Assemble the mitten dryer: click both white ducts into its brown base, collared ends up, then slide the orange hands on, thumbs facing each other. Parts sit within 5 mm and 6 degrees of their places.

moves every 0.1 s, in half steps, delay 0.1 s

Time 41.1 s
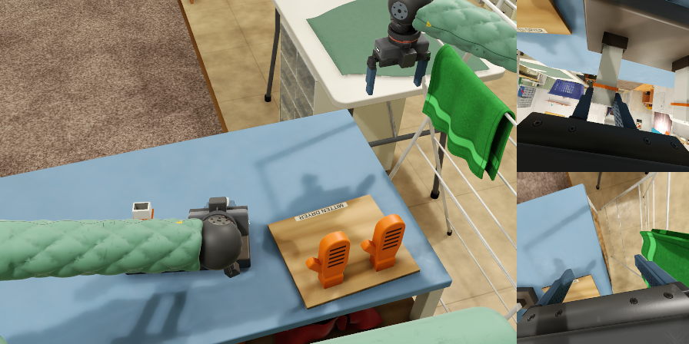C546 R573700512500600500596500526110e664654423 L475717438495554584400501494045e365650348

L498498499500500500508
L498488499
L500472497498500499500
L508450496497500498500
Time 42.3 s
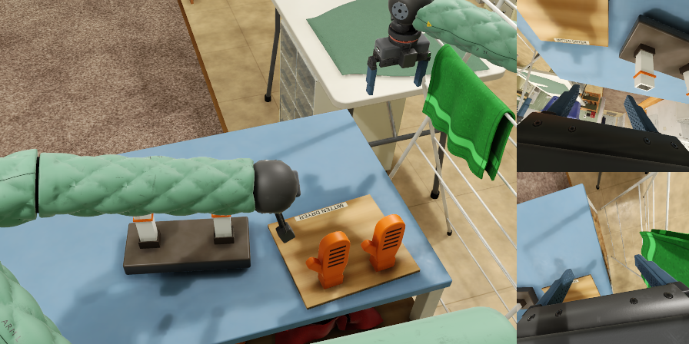C546 R574700512500600500596500526110e663654423 L501700434496577564401506486082e387628361

L611498475463492493500e596490579
L611500478462490491500e600496577
L611500478462490494500e598506575
L609502477462490494500e597518574
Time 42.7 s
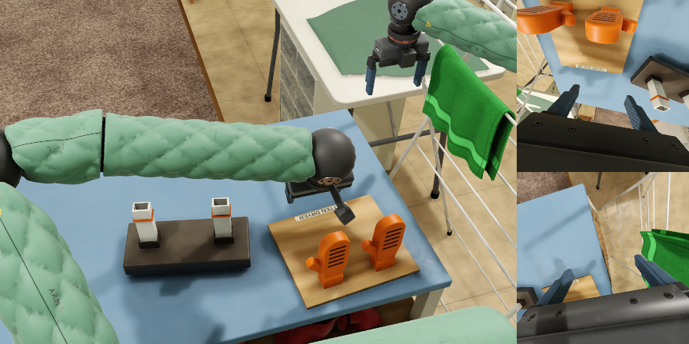C546 R573700512500600500596500526110e663654423 L524700430497591541403506478082e407623376

L611506475462490494500e597526574
L607512477465490494500e595534570
L598520478466492495500e590542567
L579522481472494497500e575542556
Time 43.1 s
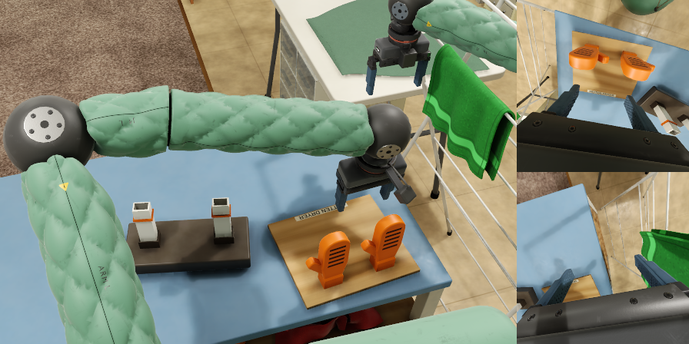C546 R573700512500600500596500526110e663654423 L547702425498599515405503470082e427626389

L552518487482496497500e550534540
L526510492491496498500e528524523
hold
L500498497
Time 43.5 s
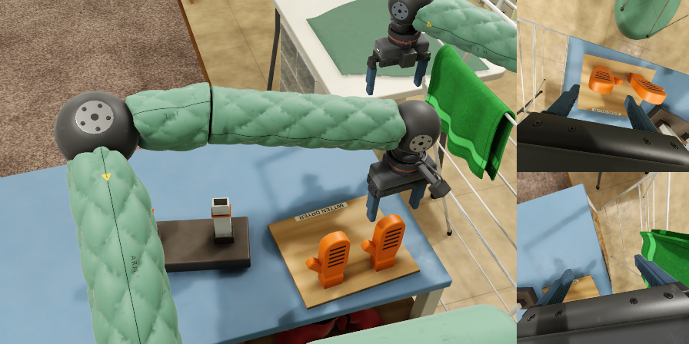C546 R573700512500600500596500526110e663653423 L560706423500600500406500466082e438631397

hold
hold
L498500499
L500508497
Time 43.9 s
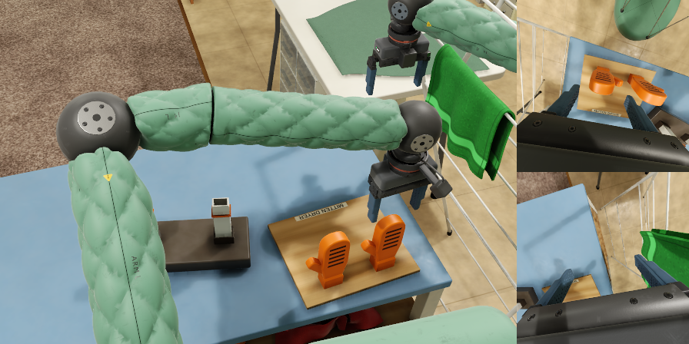C546 R573700512500600500596500526110e663654423 L560706423500600500406500466082e438631397

L500520497
L501536498
L501550498501500498500e507534520
L500554497e507534520
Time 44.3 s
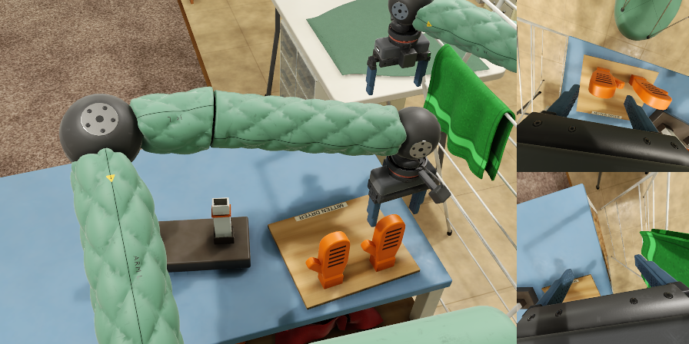C546 R573700512500600500596500526110e663654423 L560713423500600500406500466082e439635399

L500550497e506532519
L500536497e506528515
L500522497e506522512
L498510496
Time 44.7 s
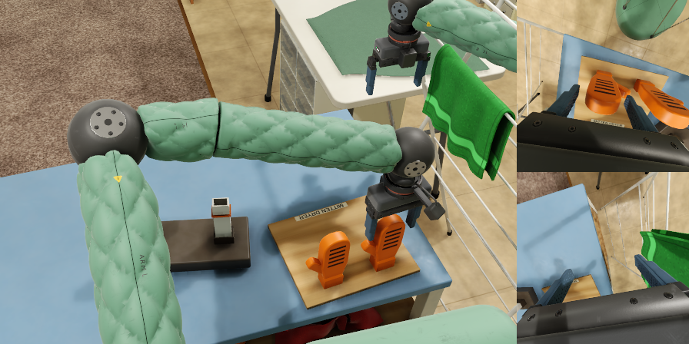C546 R573700512500600500596500526110e663654423 L560722423500600500406500466082e439638401

hold
hold
L498496499500500500462
hold
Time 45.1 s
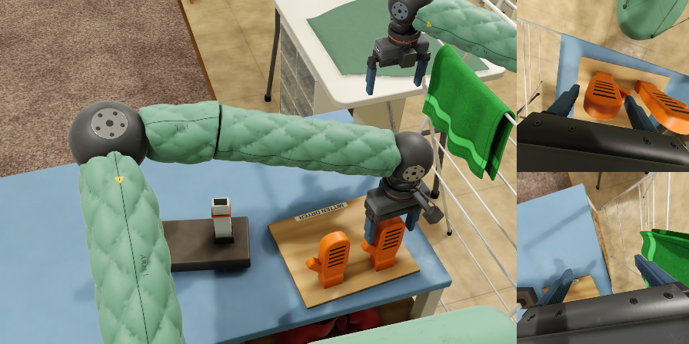C546 R573700512500600500596500526110e663654423 L560723423500600500406500466082e439638401

hold
hold
hold
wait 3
L500488497
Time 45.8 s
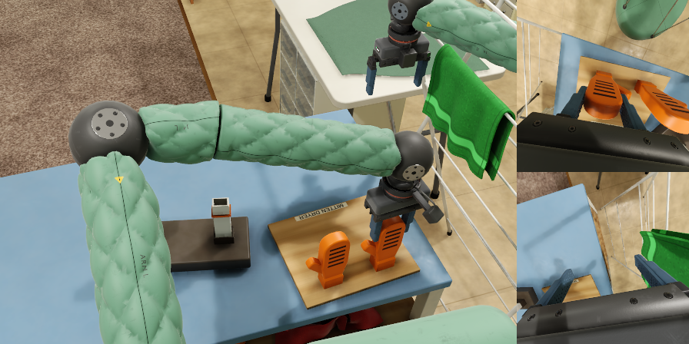C546 R573700512500600500596500526110e663654423 L560723423500600500406500466057e439638401

L498474499
L494448498500498500500
L487424498500492500500e490474483
L476404499500486500500e480460473
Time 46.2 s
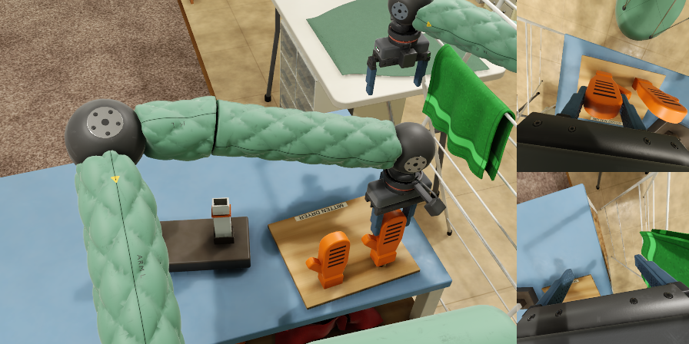C546 R573700512500600500596500526110e663654423 L560716423500600500406500465057e439637400

L467396501500480500500e472458467
L457396501500474500500e467460463
L450396503500468500500e463460460
L440402503500462500500e458462456
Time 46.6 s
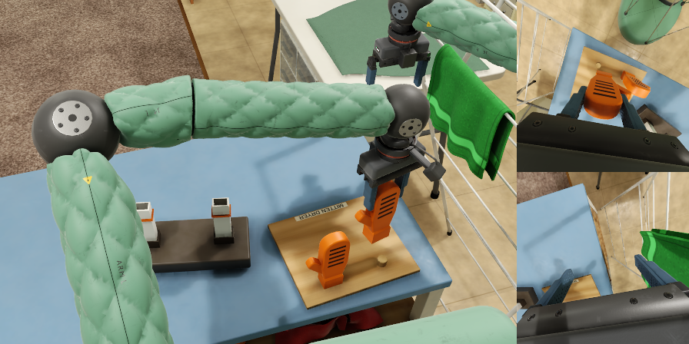C546 R573700512500600500596500526110e663654423 L551693424500600500415500447057e430623389

L433410503500456500500e455464454
L420426503500450500500e450468450
L411440506500442500500e443472445
L399462505499436502500e439480445
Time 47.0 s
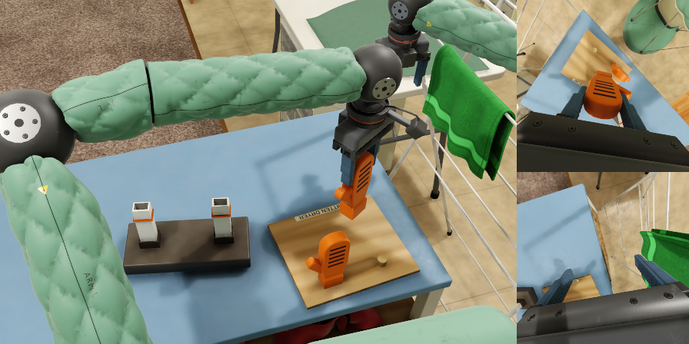C546 R573700512500600500596500526110e663654423 L535678425501600500439501421057e418615376

L392478507499432502500e436486445
L390490508500430500500e436492445
L387494508500426500500e437494441
L386496505500426500500e441496442
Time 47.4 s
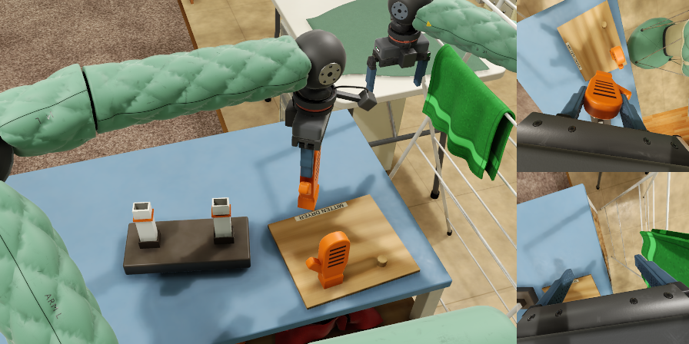C546 R573700512500600500596500526110e663654423 L513675427501600500485500401057e404611362

L385496507499426502500e445498444
L387498508499428502500e449500447
L387500508499428502500e452502447
L388500507502428501500e457504448
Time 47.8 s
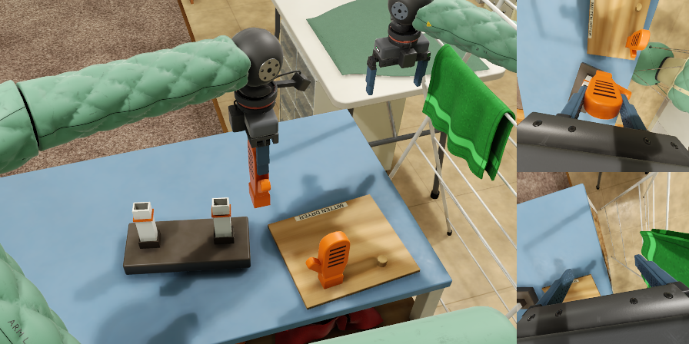C546 R573700512500600500596500526110e664654423 L492675429501600499532499405057e395610351

L390500508502428501500e460506450
L387500508502428501500e463508453
L388502507500428500500e467508458
L388504507500428500500e468508459
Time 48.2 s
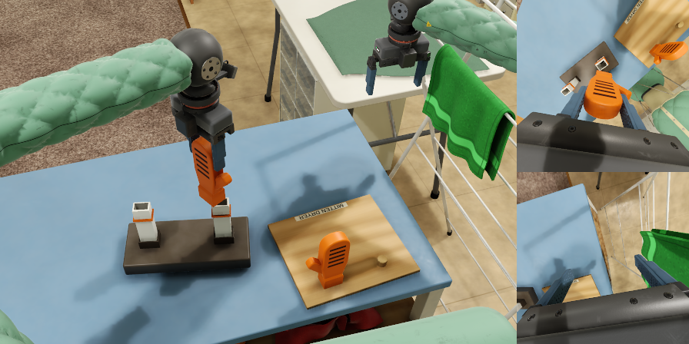C546 R573700512500600500596500526110e664654423 L466676431501600500579500439057e383611335

L388508507499428502500e460528470
L391512506499430502500e454544481
L392518507500432500500e458544483
L411520506502444501500e459548492
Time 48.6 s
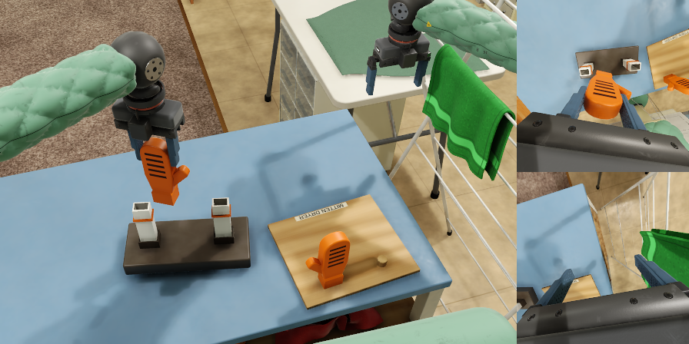C546 R573700512500600500596500526110e664654423 L446679432500600499598499480057e376615328

L438522504502460501500e468546503
L466518499499476502500e483530510
L487510498e496514512
L500502497e504504515
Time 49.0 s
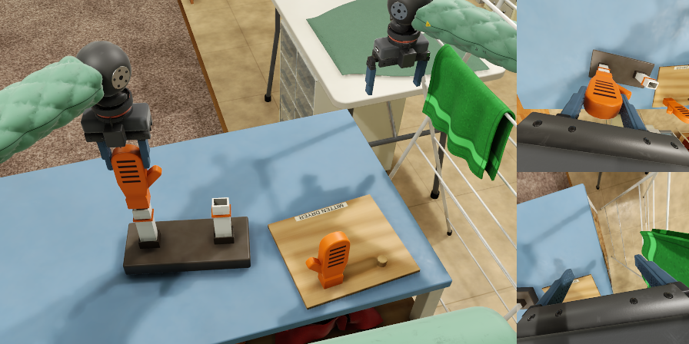C546 R573700512500600500596500526110e664654423 L434683433500600499600500506057e368623325

hold
hold
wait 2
L500500500
L500504500503500500500
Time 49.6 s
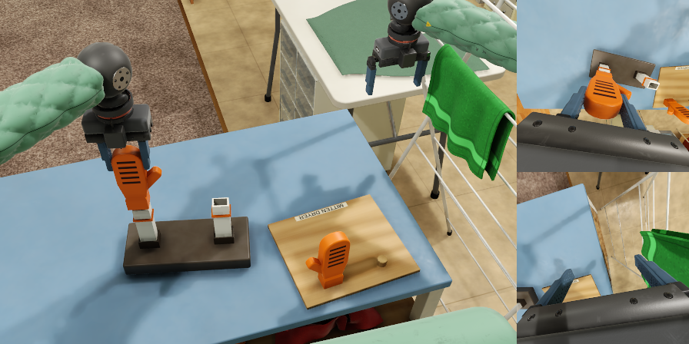C546 R573700512500600500596500526110e664654423 L434683433500600499600500506057e368623325

L502506501
L501508498
L501508498
L500508500
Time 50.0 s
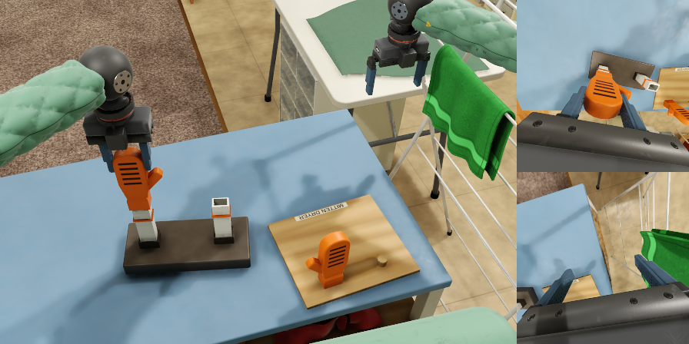C546 R573700512500600500596500526110e664654423 L434685434500600500600500506057e368624325

L500508500
L500508497
L500508497
L500510497
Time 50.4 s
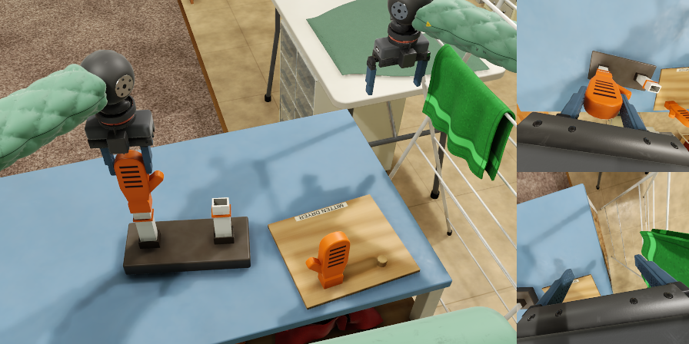C546 R573700512500600500596500526110e664654423 L434688434500600500600500506057e368625326

L500510497
L500510497
L500508497
L500508497
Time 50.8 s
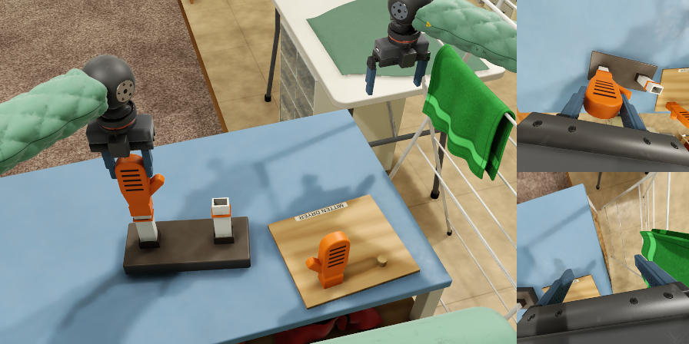C546 R573700512500600500596500526110e664654423 L434690434500600500600500506057e367626326

L500508497e506502515
L500510497
L501508498
L501508498
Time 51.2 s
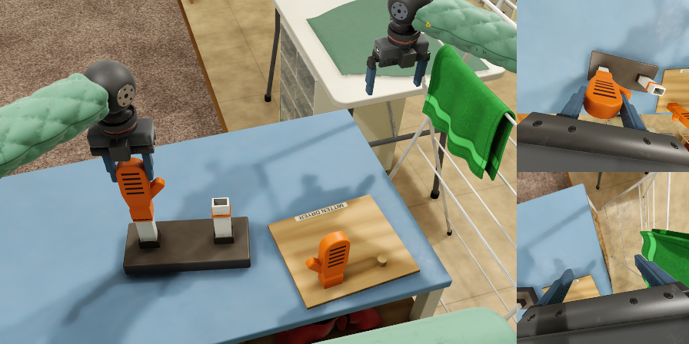C546 R573700512500600500596500526110e664654423 L434692434500600500600500506057e367626326

L501508498
L500508497
hold
hold
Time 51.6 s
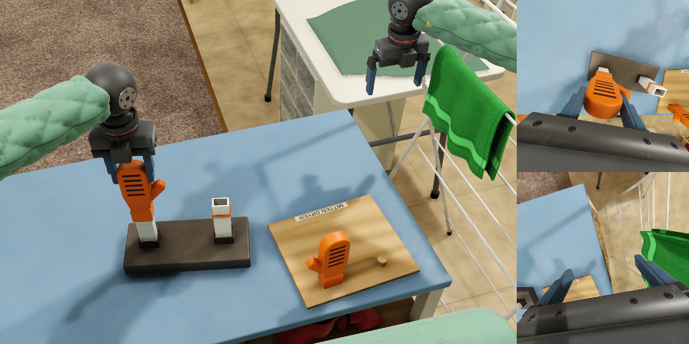C546 R573700512500600500596500526110e664654423 L434693434500600500600500506057e367626326

L498498499
hold
hold
hold
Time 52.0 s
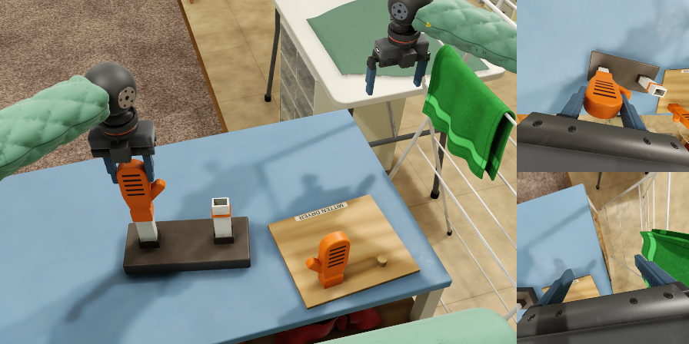C546 R573701512500600500596500526110e663654423 L434693434500600500600500506057e367627326

hold
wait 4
L500498497500500500511
hold
hold
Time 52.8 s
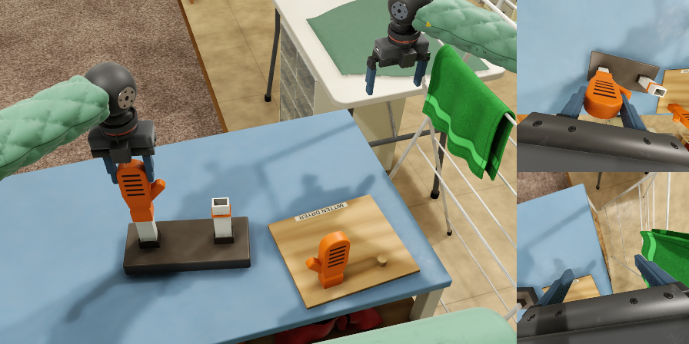C546 R573700512500600500596500526110e664654423 L434693434500600500600500506057e367627326

hold
L500492497500500500508
L500482497
L504458498
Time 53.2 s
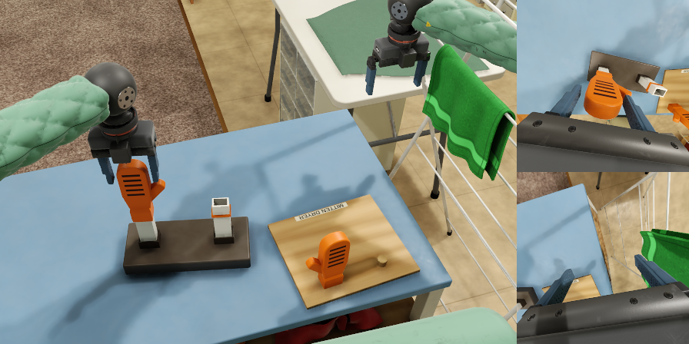C546 R573700512500600500596500526110e664654423 L434692434500600500600500506076e367626326

L511428496500498500500e518478506
L527412490500496500506e527466507
L552420484500496500500e534460515
L577444480500494500500e539460524
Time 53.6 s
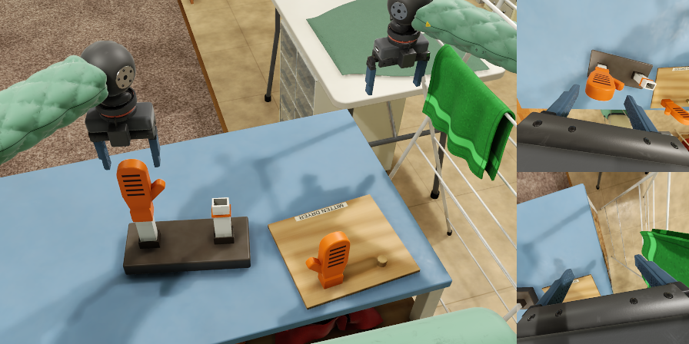C546 R573700512500600500596500526110e664654423 L437680433500600500600500507082e370622325

L597470477500492500500e545460533
L605498476500490500500e545468541
L606518474500490500500e547470545
L602532473500490500500e547476547
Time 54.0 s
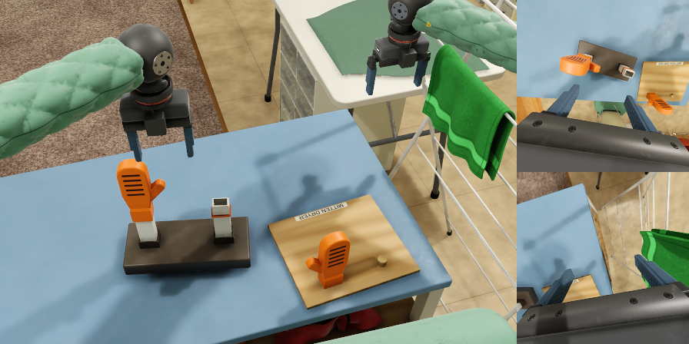C546 R573700512500600500596500526110e664654423 L458674429499600500599500513082e380611330

L603536472501490498500e549478551
L603538472500492497500e552478554
L605540473500492497500e557478557
L601540475501492498500e562482558
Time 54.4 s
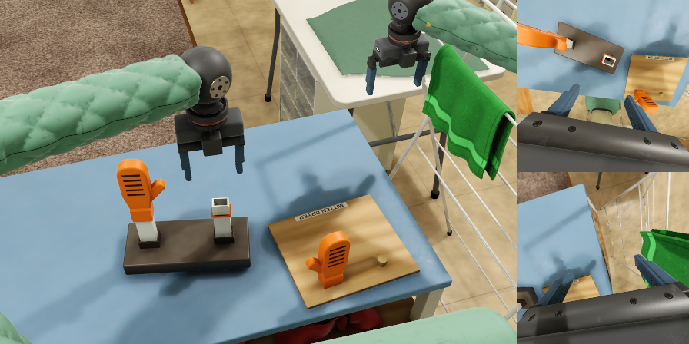C546 R573700512500600500596500526110e663654423 L480682424500600500598500520082e391605339

L605544473500490500500e566482562
L602544473498490499500e571482562
L602546473500490497500e575484563
L601546475501492498500e579486561
